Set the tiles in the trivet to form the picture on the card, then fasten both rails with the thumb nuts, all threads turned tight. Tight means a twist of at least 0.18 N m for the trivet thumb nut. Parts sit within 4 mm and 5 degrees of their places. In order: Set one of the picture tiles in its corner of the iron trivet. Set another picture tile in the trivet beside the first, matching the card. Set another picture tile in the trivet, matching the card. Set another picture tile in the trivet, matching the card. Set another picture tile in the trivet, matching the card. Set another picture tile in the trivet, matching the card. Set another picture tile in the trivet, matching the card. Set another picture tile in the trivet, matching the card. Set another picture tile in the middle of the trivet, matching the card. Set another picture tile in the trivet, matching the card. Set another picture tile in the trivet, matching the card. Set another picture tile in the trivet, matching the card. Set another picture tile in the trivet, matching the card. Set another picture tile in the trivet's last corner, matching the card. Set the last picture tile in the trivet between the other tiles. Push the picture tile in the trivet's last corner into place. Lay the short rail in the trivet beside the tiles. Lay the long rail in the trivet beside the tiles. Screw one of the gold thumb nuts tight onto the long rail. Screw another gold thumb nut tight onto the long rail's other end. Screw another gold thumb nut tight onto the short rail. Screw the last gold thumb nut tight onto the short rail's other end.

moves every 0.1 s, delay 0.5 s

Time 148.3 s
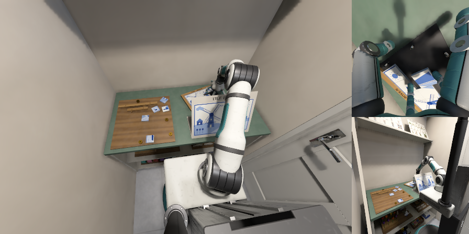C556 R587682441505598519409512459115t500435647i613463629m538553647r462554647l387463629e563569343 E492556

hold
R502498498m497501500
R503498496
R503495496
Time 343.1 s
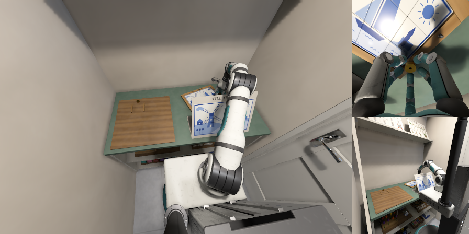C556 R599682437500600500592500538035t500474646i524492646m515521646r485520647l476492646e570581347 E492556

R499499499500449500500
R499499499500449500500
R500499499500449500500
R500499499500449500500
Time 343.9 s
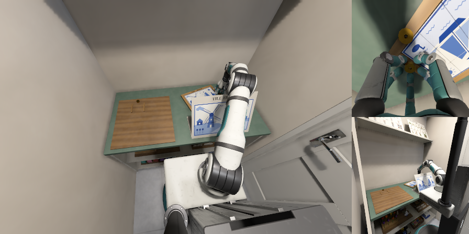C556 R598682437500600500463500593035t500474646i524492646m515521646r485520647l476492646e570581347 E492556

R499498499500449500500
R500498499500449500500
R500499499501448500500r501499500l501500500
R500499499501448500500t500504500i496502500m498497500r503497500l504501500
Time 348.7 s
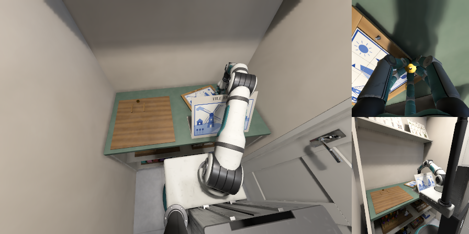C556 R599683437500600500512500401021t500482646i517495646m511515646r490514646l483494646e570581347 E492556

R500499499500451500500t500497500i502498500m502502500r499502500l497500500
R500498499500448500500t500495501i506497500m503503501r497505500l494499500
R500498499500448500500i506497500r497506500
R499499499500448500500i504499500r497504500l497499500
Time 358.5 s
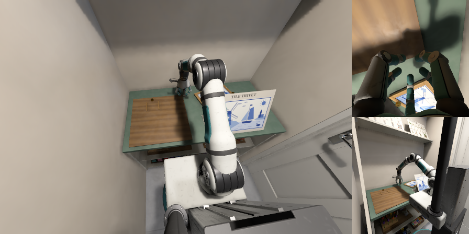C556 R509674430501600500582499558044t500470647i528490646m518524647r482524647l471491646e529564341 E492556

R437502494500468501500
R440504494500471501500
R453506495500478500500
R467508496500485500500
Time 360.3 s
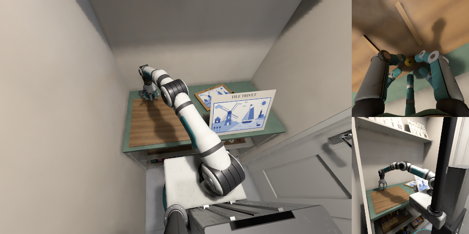C556 R451680424500600500483500598044t500470647i528490646m518524647r482524647l471491646e502586341 E492556

R500510498
R500511498
R501507499t500502500i499501500m498498500r501499500l501500500
R501504499t500505500i496502500m497495500r503496500l504501500
R501502499m497495500
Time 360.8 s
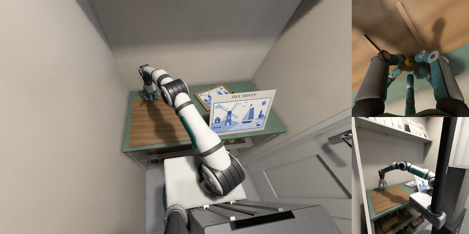C556 R451680424500600500483500598044t500470647i528490646m518524647r482524647l471491646e502586341 E492556

R501501499t500505500i495501500m496495499r503496500l504501500
Rt500505500i495501500m496495499r503496500l504501500
Rt500505500i495501500r503496500l504501500
Rt500505500i495502500m497496500r503496500l504501500
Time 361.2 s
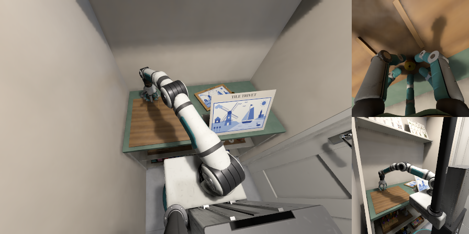C556 R451684424500600500483500598043t500471647i528491646m517523647r482524647l472491646e501588342 E492556

Rt500505500i495502500m497497500r503496500l504501500
Rt500500499i495502500m497496500r503496500l504501500
Rt500499500i495502500m501500500r503496500l504502500
Rt500502499i498500499m499499499r501499499l501500500
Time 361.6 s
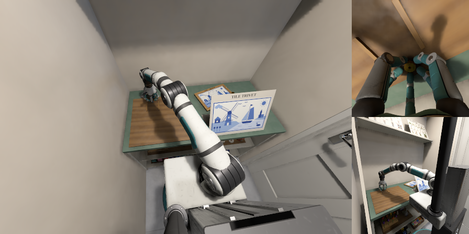C556 R451685424500600500483500598029t500478647i523492647m513517646r486519647l476492646e501589342 E492556

Rt500507498i493502496m496494496r504494496l506502497
Rt500510496i488504493m492489494r507490493l511504494
hold
hold
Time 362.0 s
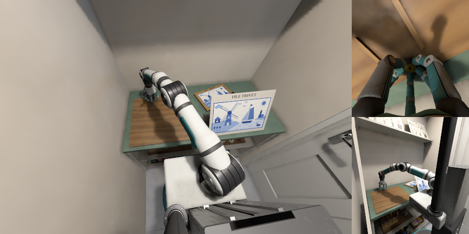C556 R451685424500600500483500598023t500480647i519494647m511515647r488516647l480493647e501589342 E492556

hold
hold
R501489499
R501479499
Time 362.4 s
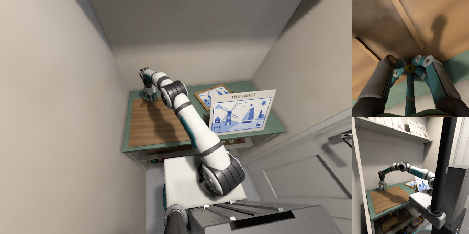C556 R451685424500600500483500598021t500482647i518495647m510514647r489515646l481494646e501589342 E492556

R501474499
R501477498
R501485499
Ri489503495m493491494r508492495
hold
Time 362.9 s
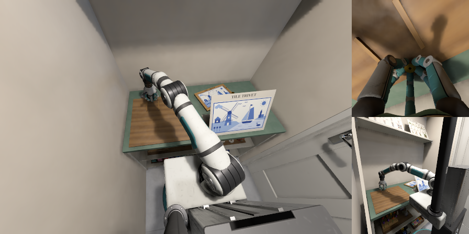C556 R451683424500600500483500598021t500482647i518495647m510514647r489514646l481494646e502587341 E492556

hold
B500499500
B500494500
B500484500
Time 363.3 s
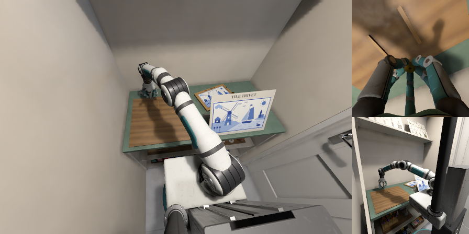C556 R451675424500600500483500598021t500482647i518495647m510514647r489515646l481494646e502584340 E492556

R503498499 B500472500
B501461500
B501451500
B501444501
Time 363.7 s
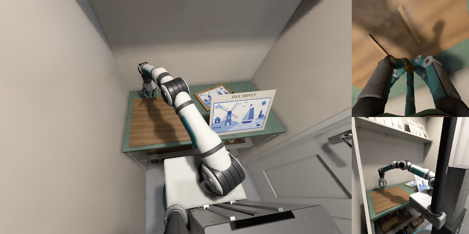C556 R451675424500600500483500598021t500482647i517495647m510514647r489515647l481494646e503584340 E492556

B501439501
B501436500
B501435500
B501437500
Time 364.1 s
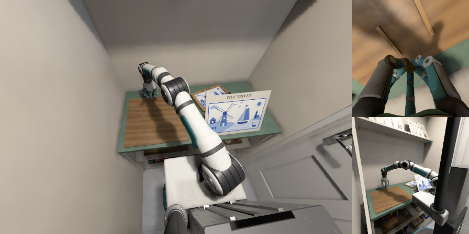C556 R452675424500600500483500598021t500482647i517495647m510514647r489515647l481494646e506583341 E492556

Rt500509496i490502495l510502495 B501440500
B500446500
B500453500
B500462500
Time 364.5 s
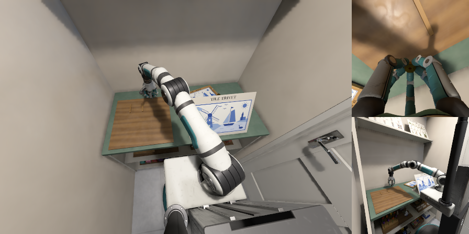C556 R451675424500600500483500598021t500482647i517495647m510514647r489515647l481494646e506583341 E492556

B501473500
B501485500
hold
hold
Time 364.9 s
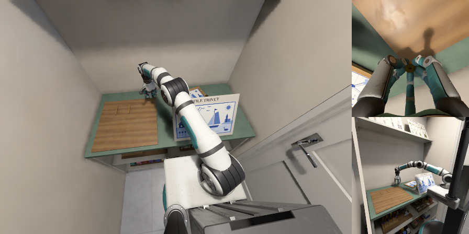C556 R450675424500600500483500598020t500482647i518495647m510514647r489515647l481494646e504584340 E492556

hold
hold
hold
R508497501
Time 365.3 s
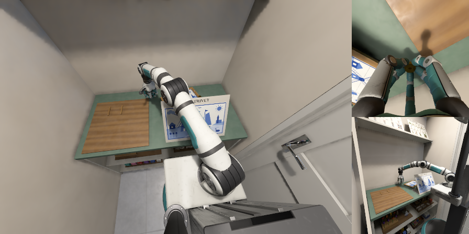C556 R450675424500600500483500598020t500482647i518495647m510514647r489515647l481494646e501584340 E492556

R515496503500498500500t500510495m492491494r507492495l509503495
R527496506500489500500
R538497509500479500500
R547497512500469500500
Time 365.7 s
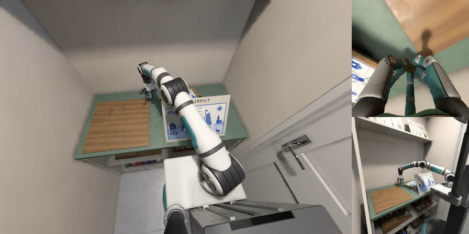C556 R451675424500600500483500598020t500482647i518495647m510514647r489515647l481494646e502584340 E492556

R552498513500461500500t500511494i487503493m491488492r509490493l512504494
R552498513500458500500t500513493i486504492m490487491r510489492l514504493
R550498512500457500500
R548499512500456500500m489487490r510488492
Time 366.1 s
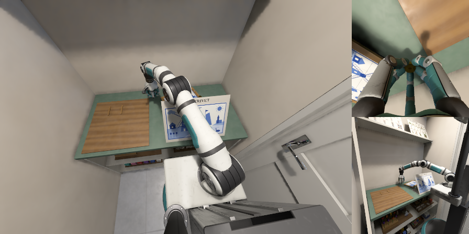C556 R459674426500600500471500596020t500482647i517495647m510515647r489515647l481494646e507579341 E492556

R546499511500455500500i486503492
R545498511501455500500
R545498511501456500500
R545499511500456500500
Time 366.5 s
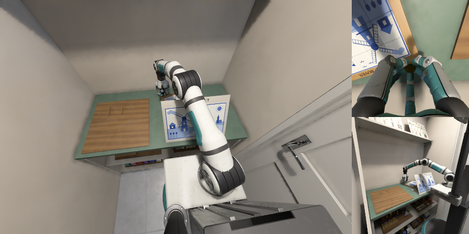C556 R481674432500600500424500565020t500482647i517495647m510515647r489515647l481494646e517575344 E492556

R546500511500456499500
R547499512501456499500
R548499512501456500500
R551500513500456500500
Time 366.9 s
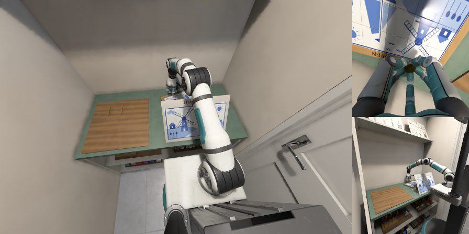C556 R500674438500600500400500503020t500482647i517495647m510514646r489515647l481494646e526574346 E492556

R552501513500458500500
R545501511500467500500
R535502508500476500500t499513492i487502493m490487491r511489492
R521504505501485499500
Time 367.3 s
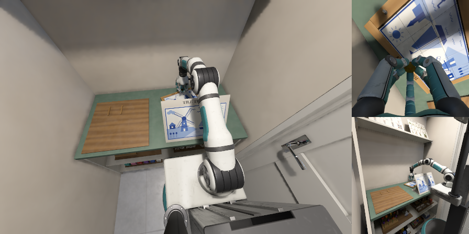C556 R520674443500600500420500440020t500482647i517495646m510514646r489515647l481494646e535576348 E492556

R511505502501492499500
R504503500500496500500t499511494i489502495m491489492r509491494l511503494
Rt499509495i492501496m492491493r508493495l509502495
hold
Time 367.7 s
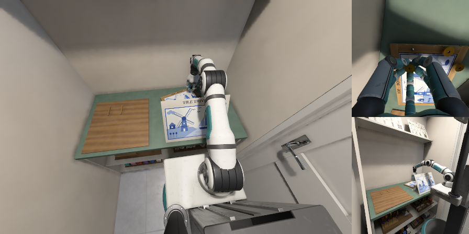C556 R540675449499600500463499407020t500482647i517495647m510514646r489515647l481494646e544583352 E492556

Ri491501496
hold
hold
R500499499
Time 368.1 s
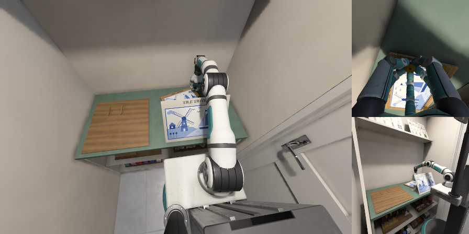C556 R545677450500600500474500403020t500482646i517495647m510515646r489515647l481494646e545585352 E492556

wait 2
R500499499
R499501499
R499503498
R499504498
R499504499
R500504499
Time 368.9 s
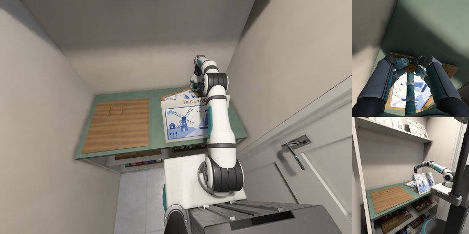C556 R544677450500600500474500403021t500482646i518495647m510515646r489515647l481494646e545585352 E492556

R501504499
R501504499
R500499499t499510495i490502495m491489493r508490494l510503495
Ri489503494m490488492r508490493l511503494
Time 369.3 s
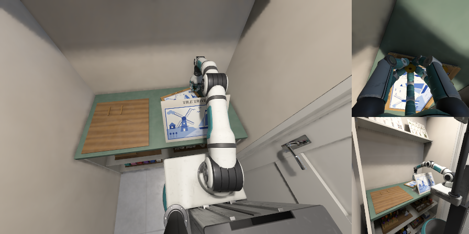C556 R544679450500600500474500403021t500482646i518495647m510515646r489515647l481494646e545585353 E492556

Rt499511494
hold
hold
hold
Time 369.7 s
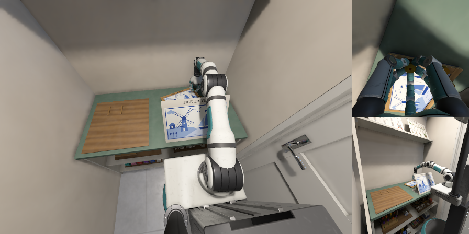C556 R544680450500600500474500403020t500482646i518495647m510515646r489515647l481494646e545586353 E492556

Rt499509495i492501496m492490493r507492495l509502496
R500499498501500500500
hold
R500499498m492490494
R500499498
R501499498
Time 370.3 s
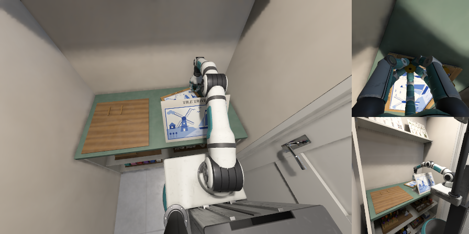C556 R544680450500600500474500403020t500482646i517495647m510515646r489515646l481495646e544586353 E492556

R502500498
hold
R502500499
R502500499
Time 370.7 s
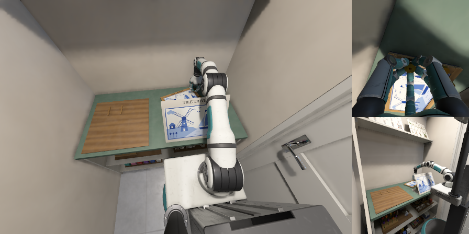C556 R544680450500600501474500403020t500482646i518495647m510515646r489515646l481494646e544584352 E492556

R502500500t499510495i491502496m491490493r508491494
Rt499511495i490503495m490488492r509490494l511503495
R501500501t499510495i491502496m491490492r508491494l510502495
Ri492502496m491490493r508492495l509502496
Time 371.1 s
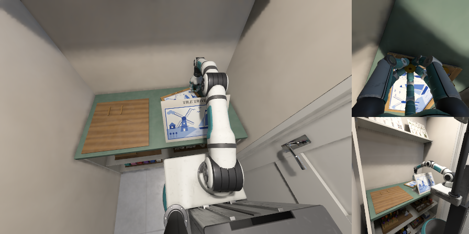C556 R544680450500600501474501403020t500482646i518495647m510515646r489515647l481494646e545584352 E492556

R500499500
R499499500
R498499499
Ri490502496m490489493r508490494l510503495
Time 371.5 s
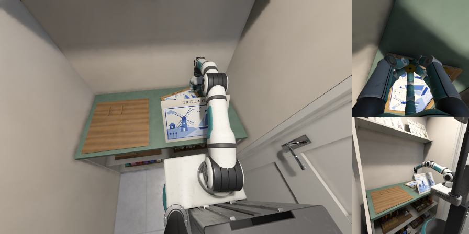C556 R544680450500600500474500403020t500482646i518495647m510515646r489515647l481494646e545585353 E492556

R499499498t499512494i489502495m489488491r509489493l512503494
R499499498t499513493i487503494m488486490r510488492l513504493
R499499498t499513493
R500500498
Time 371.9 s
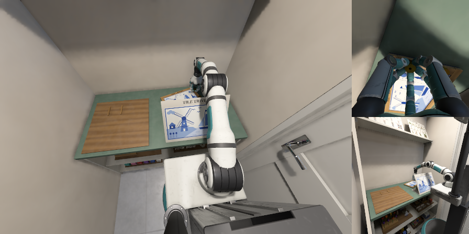C556 R544680450500600500474500403020t500482646i518495647m510515646r489515647l481494646e545586353 E492556

R501502499t499513493
R500502499
R500502499t499511494i490502495m490488492r509491493l510503495
Rt499510495i491501496m491490493r508492495l509502496
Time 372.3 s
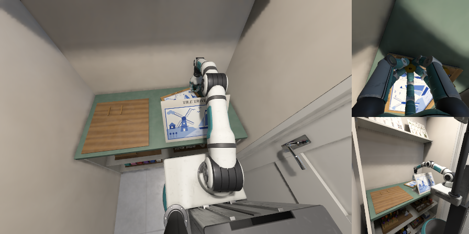C556 R544680450500600501474501403020t500482646i518495647m510515646r489515647l482494646e544585353 E492556

R500500499t499511494i489502494m490488491r509491493l510502494
Rt499512494i487502494m489487491r509489493l512503494
Rt499513493i487503493m488487490r510489492
R500499499500503500500t499514492i485503492m487486489r511488491l514504493
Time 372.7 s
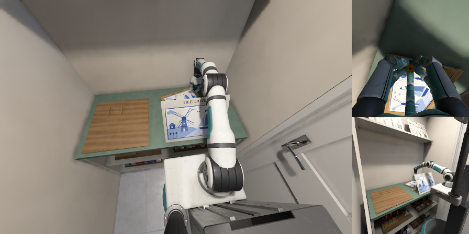C556 R544681450500600501474500403020t500482646i518495647m510515646r489515647l482495646e545586353 E492556

R500499499500517500500t499515492m487485488r511487490l515504492
R500499499500532500500t499513493i487503493m488487490r510489492l513503493
R500499498500543500500t499512493i489502494m489488491r509490493l511502494
R500499499500549500500t499514492i486503493m487486489r510488492l513503493
R500499499500551500500t499515492i484504492m486485488r511487491l515504492
R500499499500551500500t499515492
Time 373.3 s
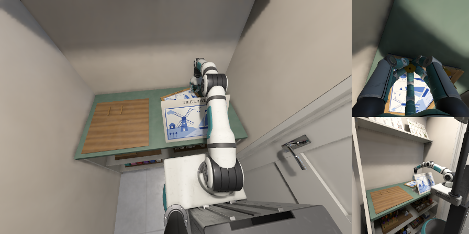C556 R544682450500600500469500405020t500482646i517495647m510514646r490515646l482495646e545586353 E492556

R500499499501551501500
R500499499501551501500
R500499499500551500500
R500500499500551500500
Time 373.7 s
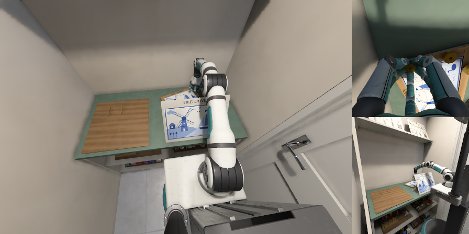C556 R544682450500600500417500444020t500482646i517495647m510514646r490515646l482494646e544586353 E492556

R500500499500551501500
R500499499500551501500
R500500499500552500500
R500500499500552500500
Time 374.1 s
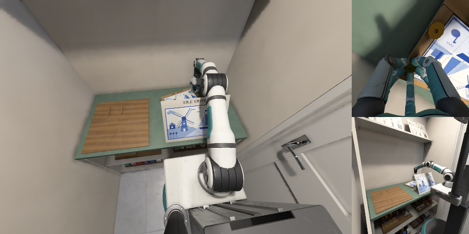C556 R544682450500600501402500518020t500482646i517495647m510514646r489515647l481495646e544586353 E492556

R500499499500551501500
R500500499500551501500t499515491i485504492l516502492
R500500499500551500500
R500499499500551500500
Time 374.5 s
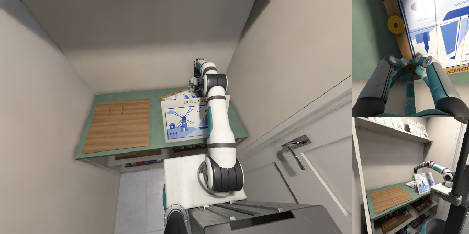C556 R544682450500600500442500581020t500482646i517495647m510514646r489515647l481495646e544586353 E492556

R501500499500551500500
R501500499501551500500
R501499499501551500500
R501500499500547501500t499510495i490502495m491490493r508491494l510502495
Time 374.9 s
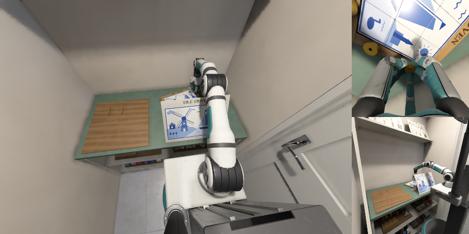C556 R544682450500600500516500599020t500482646i517495647m510514646r489515647l481495646e544586353 E492556

R500500499500533501500t500502499i498500499m498497499r502498499l503501499
Rt500499500i501500500m500501500r500501500l499500500
R500499498500488500500
R500499498500467500500t500499500m500500499r499500500l499499500
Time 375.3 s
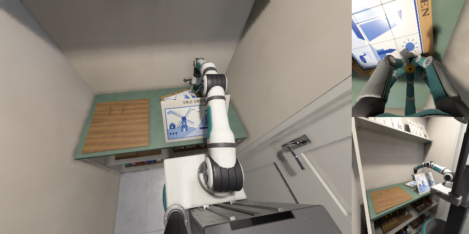C556 R544682450501600501580499560020t500483646i517495647m510515646r489515647l482494646e544586353 E492556

R500499499500455500500i500499500m500500499r500500499
R500499499500450500500t500496499i503498499m502502499r498503499l497499499
R500499499500448500500t500494500i506496499m504504500r498506499l496498500
R501498499500448500500t500494500m505505500r498506499
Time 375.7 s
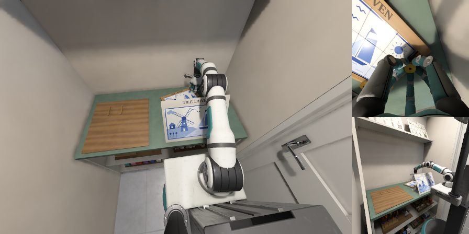C556 R544682450500600500596500528023t500481646i519495647m511516647r488516647l480494646e544586353 E492556

R501498499500449499500t500497500i503498500m503503500r499503500
R501499499501449499500t500499500m501501500
R500499499500449500500
R500499499500449500500r500499500
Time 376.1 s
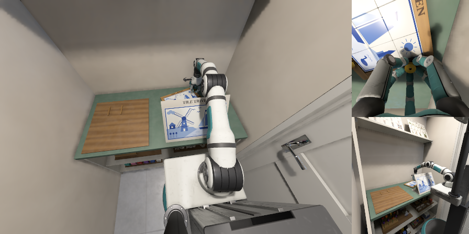C556 R544682450500600500557500582027t500479646i520495647m511518646r486517646l479493646e544586353 E492556

R501499499500449500500
R501499499500449500500
R501499499500449500500
R500499499500449500500
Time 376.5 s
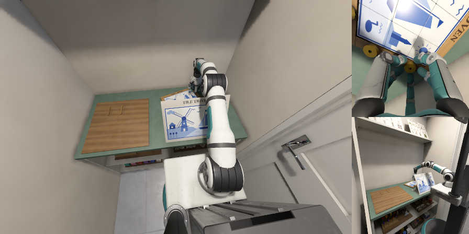C556 R544682450500600501483499599036t500474646i525492646m515521646r485522646l476492646e544586353 E492556

R500499499500449499500
R500499499500449499500
R500499499500449500500
R501499499500449500500
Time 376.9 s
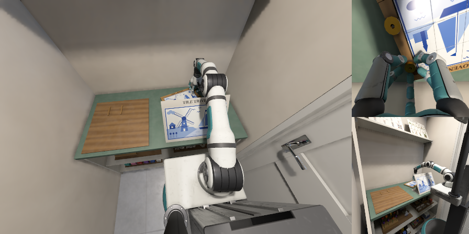C556 R544682450500600500419500559036t500474646i524492646m515521646r485521646l476492646e545586353 E492556

R501499499500448500500t500499500m501500500r500501500
R501499499500448500500t500503500i497501500m499498500r502498500l503501500
R500499499500449500500t500504500i496501500m498497500r502497500l504502500
R500499498500456500500i496501500
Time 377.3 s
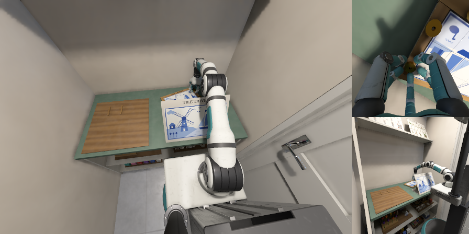C556 R544682450500600500401500486036t500474646i524492646m515521646r485521646l476492646e544586353 E492556

R500499498501471500500t500504500i495501500m498497500r502496500l504502500
R501498499501485500500t500504500i495502500m498497500r502497500l504501500
R501498499500494500500t500504500i499500500m498497500r502497500l504501500
Rt500504500i500500499m498497500r503497500
